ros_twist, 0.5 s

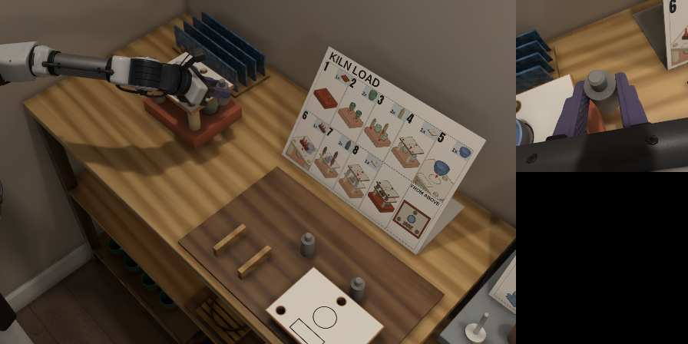R 820 -207 176, 69 -40 -59, -50 -87 0, 29. Base. Camera -99 -782 1154, 57 30 -77, 45 -89 -1

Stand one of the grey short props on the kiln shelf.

twist: {linear: {x: 0.124, y: 0.141, z: 0.037}, angular: {x: 0.00, y: 0.00, z: 0.27}}
gripper: {position: 0.023}
cmd_vel: {linear: {x: 0.000, y: 0.000}, angular: {z: 0.000}}
